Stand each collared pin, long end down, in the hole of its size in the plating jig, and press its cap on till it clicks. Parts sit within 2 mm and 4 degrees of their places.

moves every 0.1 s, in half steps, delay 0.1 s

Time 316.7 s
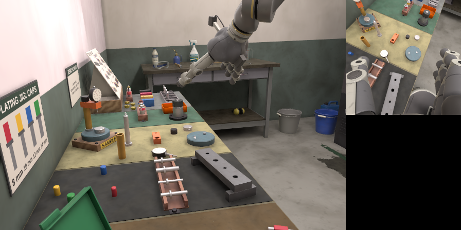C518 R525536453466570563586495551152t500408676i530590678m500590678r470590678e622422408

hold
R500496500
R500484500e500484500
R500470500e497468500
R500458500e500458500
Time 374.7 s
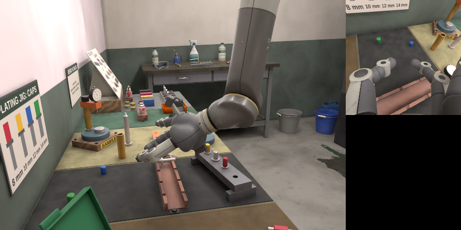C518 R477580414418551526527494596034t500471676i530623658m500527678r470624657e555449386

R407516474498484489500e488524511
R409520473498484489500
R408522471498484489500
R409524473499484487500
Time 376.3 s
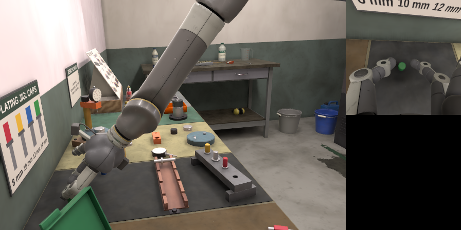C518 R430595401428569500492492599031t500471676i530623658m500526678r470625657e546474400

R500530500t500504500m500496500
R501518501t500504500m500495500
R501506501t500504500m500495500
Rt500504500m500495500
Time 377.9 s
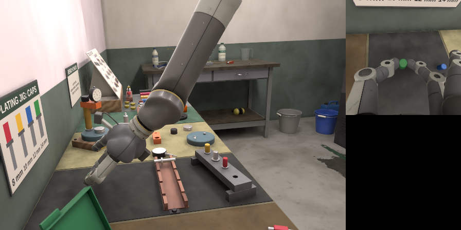C518 R447588405428569508505493600013t500480675i530607671m500516677r470605671e551458392

R598474529500516500500e528442480
R600478527500514500500e527448483
R598480529501514499500r500496501e526454487
R598482529501514499500
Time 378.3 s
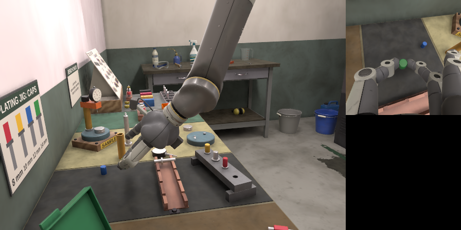C518 R468582412429569517517493598013t500480675i530603673m500516677r470597675e557445388

R598484529500514500500
R598486529500514500500
R599488530501516499500
R601490529501516499500e519476488
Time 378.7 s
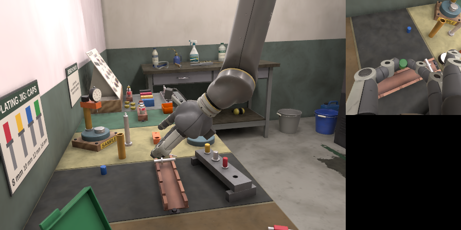C518 R490578419432569524527493596013t500480675i530603673m500516677r470594676e562436388

R601492529500516500500e514482492
R598494529500516500500e510488493
R597502530500518500500
R594510527500522500500
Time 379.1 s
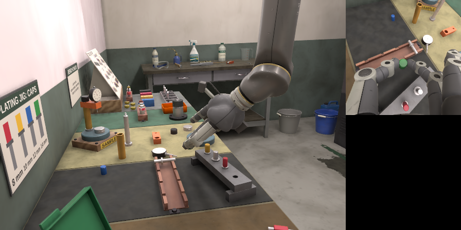C518 R513576425435569532538493592013t500480675i530603673m500516677r470594676e565431387

R574516521501520499500
R546522514501514499500
R522520506500508500500
hold
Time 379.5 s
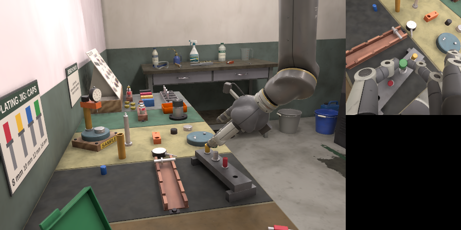C518 R529579430440569541551493586013t500480675i530603673m500516677r470594676e564434385

hold
R500500500
hold
R499502501
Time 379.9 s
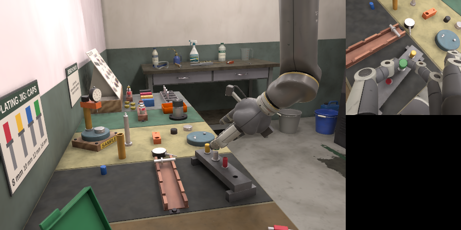C518 R530581431441569542552493585013t500480675i530603673m500516677r470594676e563436385

R499506501
R500510500499500501500
R500510500
R499510501
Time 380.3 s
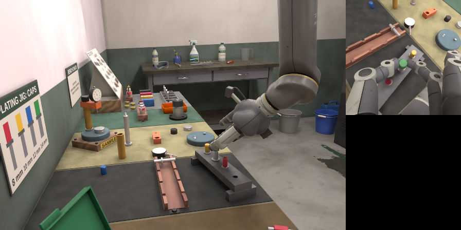C518 R530582431441569541552494585013t500480675i530603673m500516677r470594676e562437385

R500510500
R500510500
R500510500
R501510501
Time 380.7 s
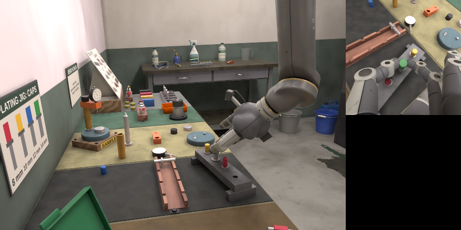C518 R530584431441569541552494585013t500480675i530603673m500516677r470594676e560440385

R501510501
R500510500
R500510500
R500510500
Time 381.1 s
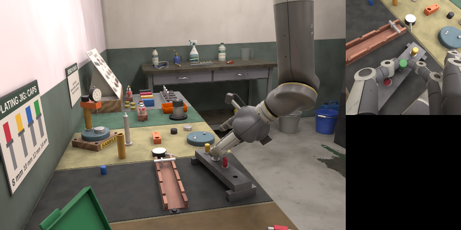C518 R530586431440569541552494585013t500480675i530603673m500516677r470594676e559442385

R500510500
R500508500
R500508500
R500510500
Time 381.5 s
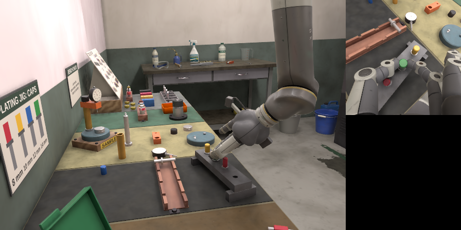C518 R530589431440569541552494585013t500480675i530603673m500516677r470594676e558444385

R500514500
R500516500
R500500500
hold
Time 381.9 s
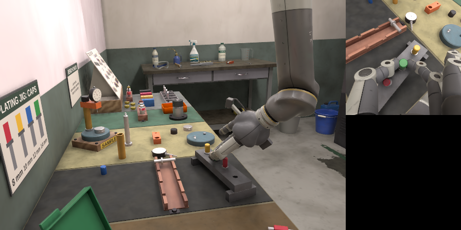C518 R530589431440568541552494585013t500480675i530603673m500516677r470594676e557446385

hold
hold
hold
hold
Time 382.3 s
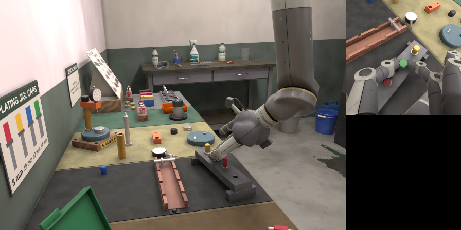C518 R530589431440569541552494585013t500480675i530603673m500516677r470594676e558445385

Rt500515494i500503498m500476489
R500500500t500503499i500501500m500495499
Rt500499500m500501500
Rt500497500m500502500
Rt500497500m500503500
Rt500494500i500503498m500507500r500506498
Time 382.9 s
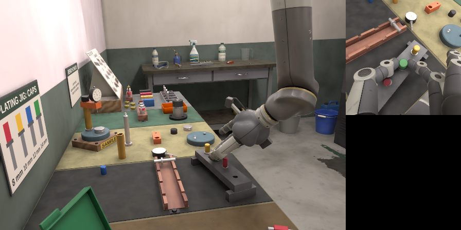C518 R530589431441569541552494585018t500478675i530604673m500519678r470594676e558445385

Rt500493501i500512492m500508500r500518491
Rt500495501i500516489m500506500r500518490
R500496500t500496500i500515488m500504500r500516490
R500480500t500496500i500510491m500503500r500515489
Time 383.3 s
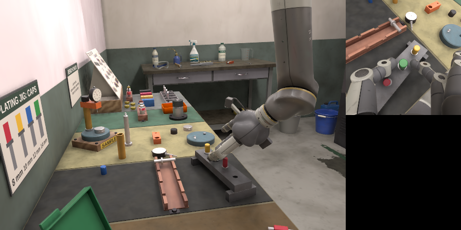C518 R530589431441569541552494585031t500472676i530616665m500526678r470610668e558445385

R499464501499498499500t500497500i500508493
R491458503496494490500i500509492r500509493
R483462508491488481500
R471474513488482476500i500505496
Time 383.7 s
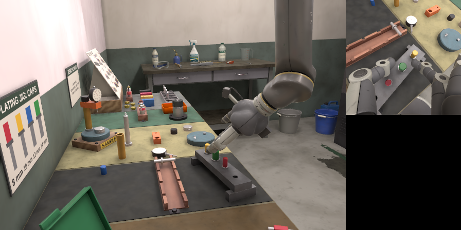C518 R529582431442571539550493586036t500469676i530620661m500529678r470622659e562436388

R463486516490480471500i500503497
R456494517491480470500i500502498
R448500518491480470500
R443506521492480471500
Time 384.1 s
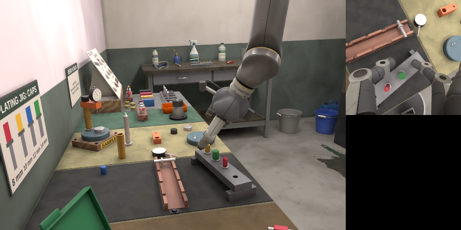C518 R520579434455586524533491594036t500469676i530625657m500529678r470625657e569424400

R441510522494480470500
R440514521495480469500
R437518521497482470500
R437522521498482469500
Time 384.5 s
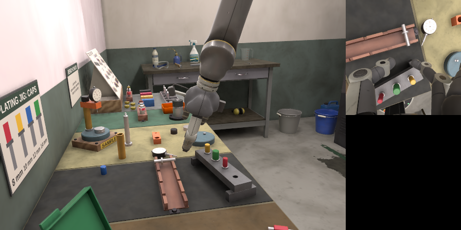C518 R507582439473595516516488598036t500469676i530625657m500529678r470625657e566426410

R440524518498482469500
R444524514500482470500
R450524514502482470500
R454524513505482470500
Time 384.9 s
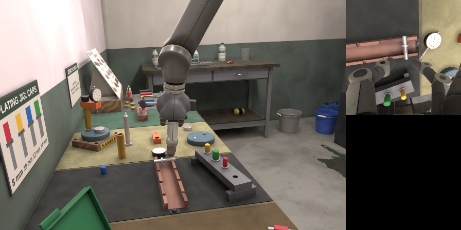C518 R494587443494599513499487599036t500469676i530625657m500529678r470625657e558439415

R462524509505484470500
R474522505505486476500
R484516504505490485500
R493508501
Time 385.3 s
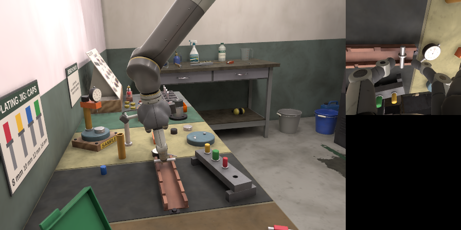C518 R487593445513598517484485597036t500469676i530625657m500529678r470625657e550457414

R497502500501498499500
hold
hold
R500514500t500505500m500495500
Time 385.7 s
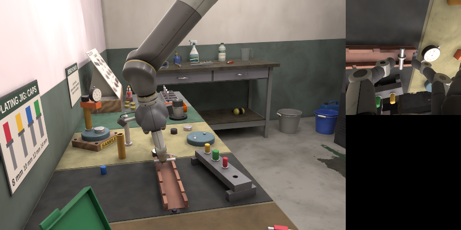C518 R487593445514597519482484597036t500469676i530625657m500529678r470625657e549461414

R500528500
R500530500m500495500
R500524500t500505500m500495500
R500512500t500505500m500495500
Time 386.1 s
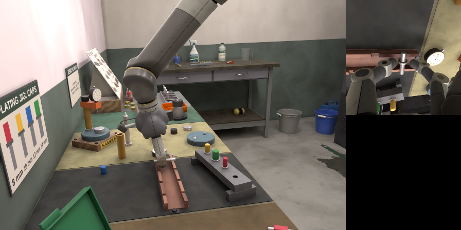C518 R486598445514597519482484597027t500474676i530625657m500524678r470625657e548465414

Rm500495500
R500500500t500505500m500495500
Rt500505500m500499500
Rt500505498i500499501m500492497r500499501
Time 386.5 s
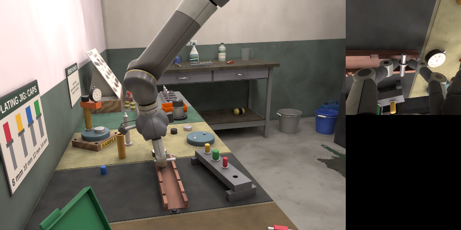C518 R487599445514597519482484597020t500477676i530625657m500520679r470625657e548466414

Rt500514494i500494505m500477489r500496504
R500498500t500515493i500493506m500473488r500493506e502496511
R500482500499500501500t500510496i500493506m500481493r500491507e505482509
R503464500498502504500t500510496i500492506m500481493r500490508e510462502
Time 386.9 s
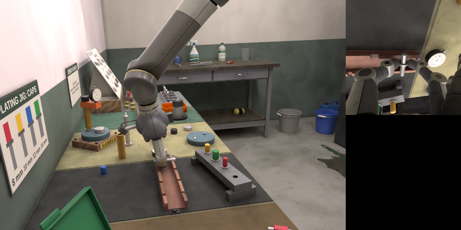C518 R487599445514597518482484597017t500479675i530620661m500519677r470619662e548465415

R511460495497506514500t500512495i500492506m500480492r500493505
R522464488494512525500t500511496i500492506m500481493r500496502
R529468484493514531500t500514495i500492505m500478491r500498501
R533472480495512532500t500516494i500492505m500474489r500496502
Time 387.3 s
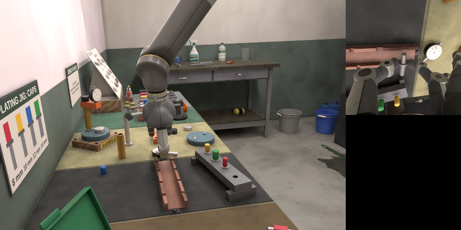C518 R489592443504599515489485598017t500479675i530612667m500519678r470609669e552452416

R536476474496512534500t500519492i500493504m500470486r500493504
R541476473498512532500t500521491i500493504m500467484
R545478472498514532500t500524489i500494503m500464481r500494503
R546480468499514531500t500525489i500495503m500462480r500495502
